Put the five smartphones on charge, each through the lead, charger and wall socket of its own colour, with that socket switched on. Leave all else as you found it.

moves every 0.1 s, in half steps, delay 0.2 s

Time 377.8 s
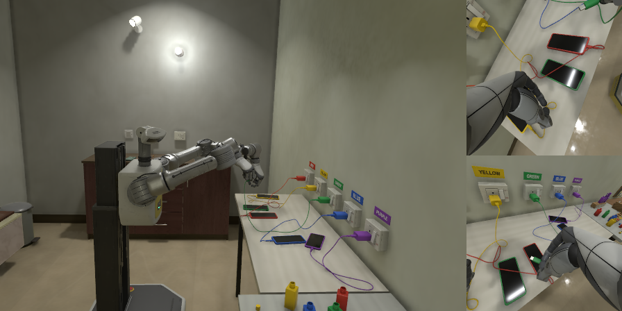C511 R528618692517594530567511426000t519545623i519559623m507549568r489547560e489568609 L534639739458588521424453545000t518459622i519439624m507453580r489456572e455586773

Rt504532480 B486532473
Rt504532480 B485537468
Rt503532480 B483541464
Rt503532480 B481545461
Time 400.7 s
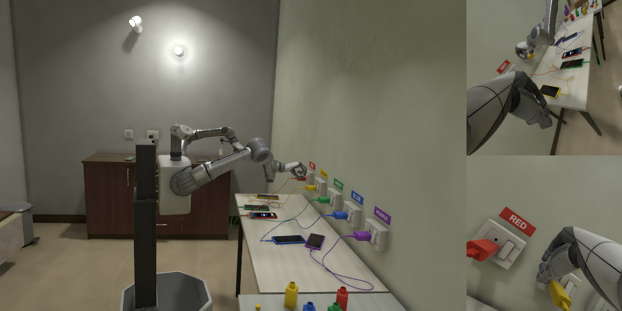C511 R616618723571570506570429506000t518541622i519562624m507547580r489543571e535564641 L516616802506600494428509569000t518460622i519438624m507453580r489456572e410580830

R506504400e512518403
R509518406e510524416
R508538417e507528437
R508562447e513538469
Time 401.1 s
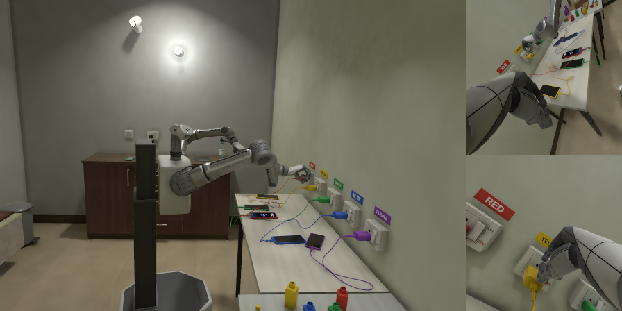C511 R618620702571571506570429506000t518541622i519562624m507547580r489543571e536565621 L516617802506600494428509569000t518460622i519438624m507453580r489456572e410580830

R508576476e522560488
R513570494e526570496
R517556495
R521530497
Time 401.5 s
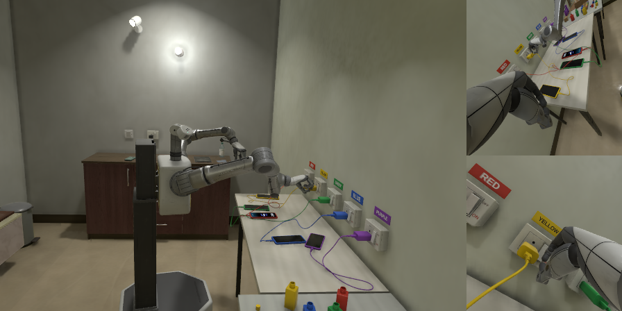C511 R620634696570571506571429506000t518541622i519562624m507547580r489543571e540576616 L516617802506600494428509569000t518460622i519438624m507453580r489456572e410580830

R520510501
R517498501
R514498498
R511498498
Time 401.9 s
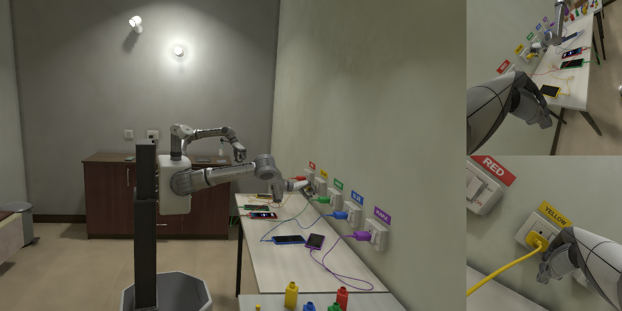C511 R625638696570571506571429506000t518541622i519561624m507547580r489543571e542581617 L516617802506600494428509569000t518460622i519438624m507453580r489456572e410580830

R511500498
R510500499
hold
R503500497i499504502
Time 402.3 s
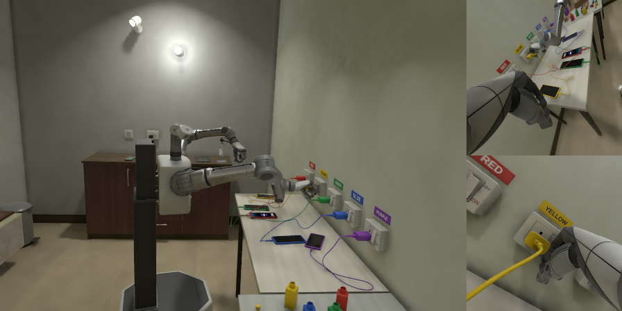C511 R627638696571570506570429506000t518541622i520558623m507547580r489543571e542581618 L516617802506600494428509569000t518460622i519438624m507453580r489456572e410580830

Ri499505502
R497500497i499506502
R478500496e497492500
R459498494i499506502e495486494
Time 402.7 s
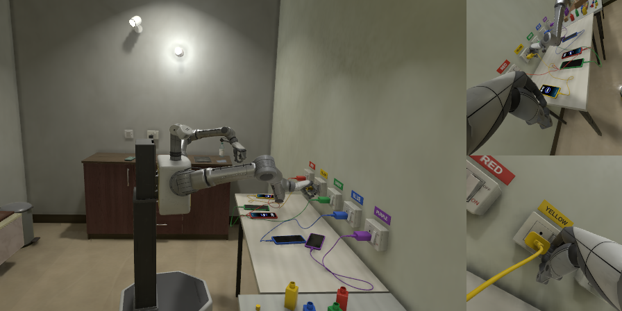C511 R626638696571570506570429506000t518541622i519559623m507547580r489543571e542582618 L516617802506600494428509569000t518460622i519438624m507453580r489456572e410580830

R465486494i500501500
R480474496i500498499
R490460498
R493448498e490470495
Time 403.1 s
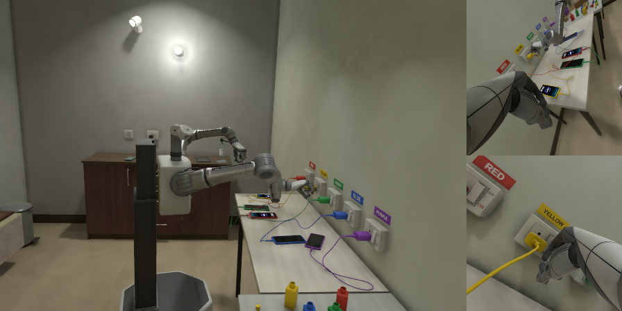C511 R621636695571570506570429506000t518541622i519563624m507547580r489543571e541578616 L516616802506600494428509569000t518460622i519438624m507453580r489456572e410580830

R492430497i500499500e485456495
R483422499e482454492
R458438511e484462501
R434464522e489472512
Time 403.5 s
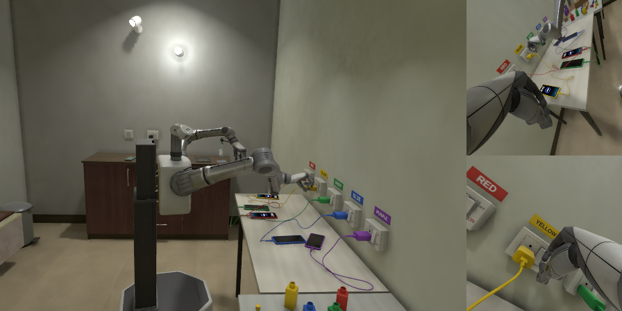C511 R618623695570571506570429506000t518541622i519562624m507547580r489543571e537570613 L516617802506600494428509569000t518460622i519438624m507453580r489456572e410580830

R415486534500502500500e494480527
R410496538e498484537
R419500533e498488537
R436500525e500492533
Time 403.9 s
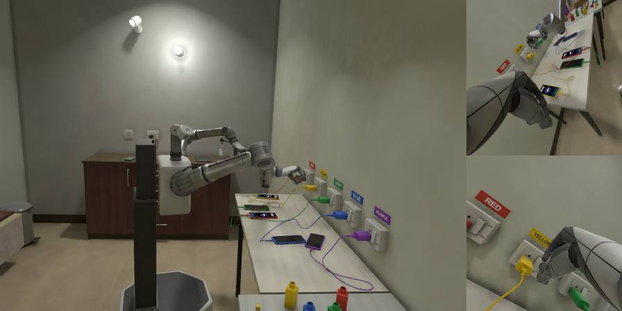C511 R602618702571571506570429505000t518541622i519562624m507547580r489543571e535564617 L516617802506600494428509569000t518460622i519438624m507453580r489456572e410580830

R465500512
R487500504
hold
hold
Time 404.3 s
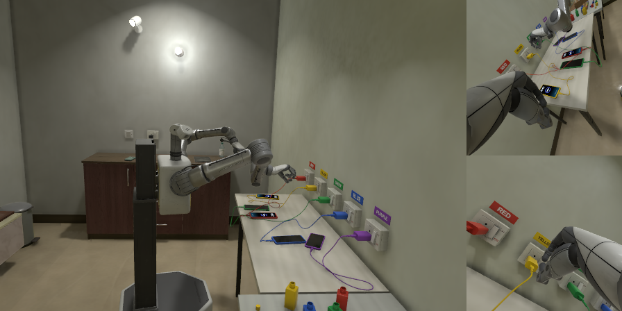C511 R594618705571571505570429505000t518541622i519562624m507547580r489543571e535563621 L516617802506600494428509569000t518460622i519438624m507453580r489456572e410580830

hold
B499494500
B497484500
B495473501
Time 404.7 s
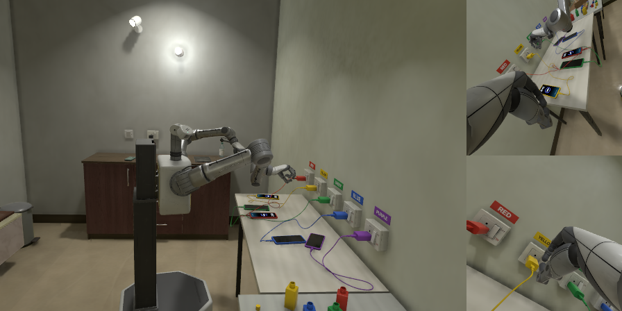C511 R594618705571571505571429505000t518541622i519562624m507547580r489543571e535563620 L516617802506600494428509569000t518460622i519438624m507453580r489456572e410580829

B493463501
B492453501
B490445501
B489439501
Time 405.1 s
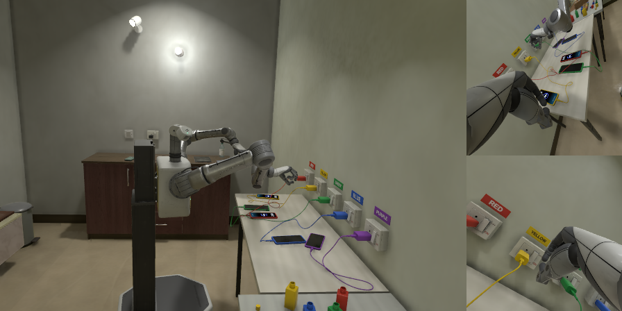C511 R595618690571571505570429505000t518541622i519562624m507547580r489543571e537563605 L517617786506600494428509569000t518460622i519438624m507453580r489456572e412580814

B488435501
B488433502
B488434502
B489436501
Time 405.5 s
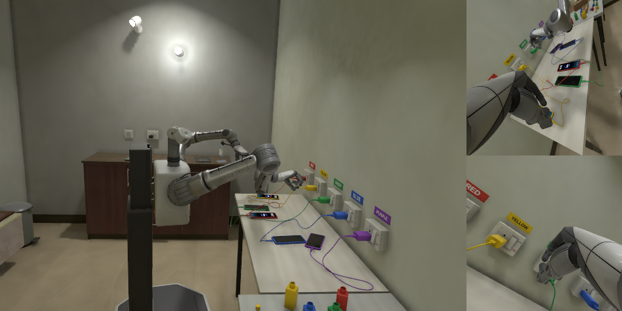C511 R598618663570571506571429505000t518541622i519562624m507547580r489543571e540563578 L519616759506600494428509569000t518460622i519438624m507453580r489456572e414580787

B489440501
B490446501
B492453501
B494463500
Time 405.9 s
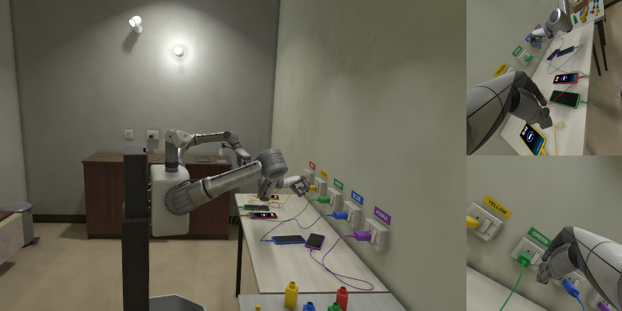C511 R601618638570571506571429506000t518541622i519562624m507547580r489543571e543563553 L522616733506600494428509568000t518460622i519438624m507453580r489456572e416580761

B495473500
B497485500
hold
hold
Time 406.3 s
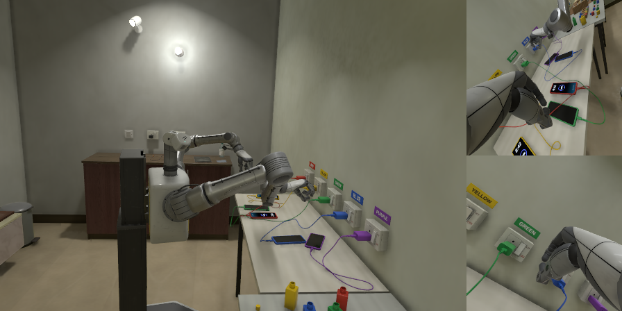C511 R603618625570571506571429506000t518541622i519562624m507547580r489543571e544563541 L523616721506600494427508568000t518460622i519438624m507453580r489456572e417580749

hold
hold
hold
hold
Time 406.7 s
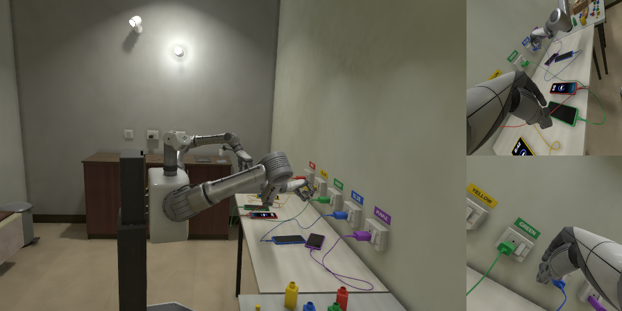C511 R602618626570571506570429506000t518541622i519562624m507547580r489543571e544563541 L523617722506600494427509568000t518460622i519438624m507453580r489456572e417580749

hold
R499498499
hold
hold
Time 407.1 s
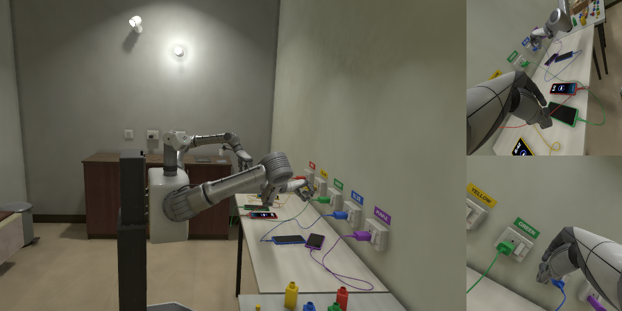C511 R602618626570571506570429506000t518541622i519562624m507547580r489543571e544563541 L523617721506600494427509568000t518460622i519438624m507453580r489456572e417580749

R511498506
R527498518
R546498534e508514536
R559498544e509518549
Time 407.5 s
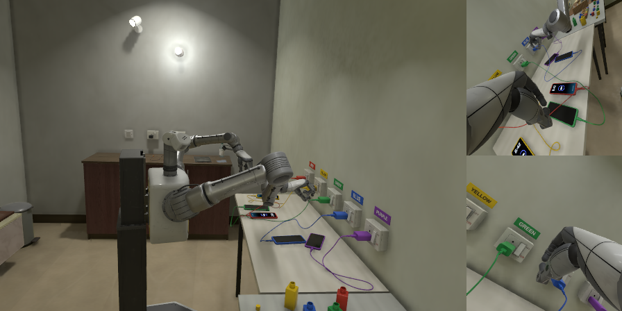C511 R605618628570571506571429506000t518541622i519562624m507547580r489543571e545564542 L523616721506600494427509568000t518460622i519438624m507453580r489456572e417580749

R563498548e510524553
R560498546e509526551
R548498535
R531496523
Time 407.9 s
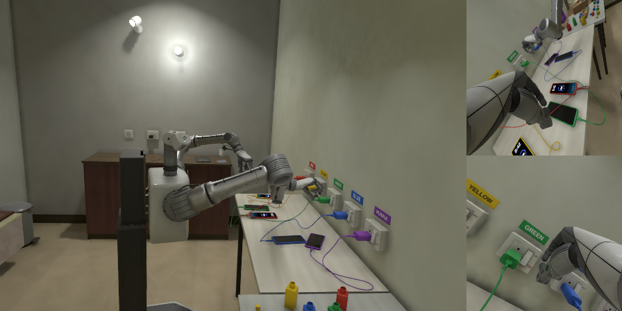C511 R618619638570571505571430506000t518541622i519562624m507547580r489543571e547567552 L523617721506600494427509568000t518460622i519438624m507453580r489456572e417579749

R515496511
hold
hold
hold
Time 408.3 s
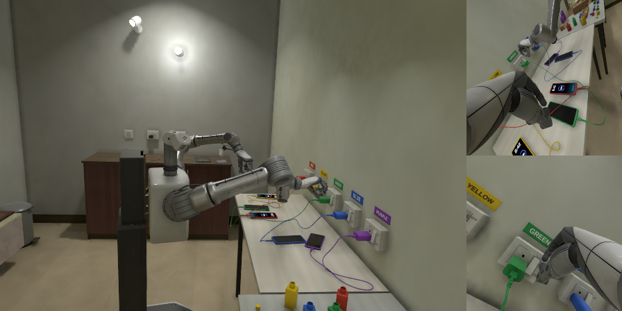C511 R623618642570571506571429506000t518541622i519562624m507547580r489543571e547570556 L523617721506600494427509568000t518460622i519438624m507453580r489456572e417579749

hold
hold
R499496496
hold
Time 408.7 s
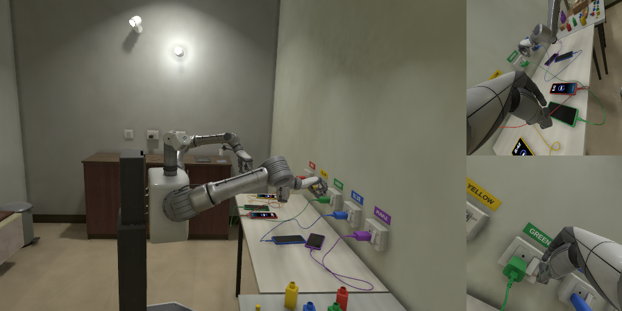C511 R623618642570571506571429506000t518541622i519562624m507547580r489543571e547570556 L523617721506600494427509568000t518460622i519438624m507453580r489456572e417580749

hold
hold
R500510497
R500522497
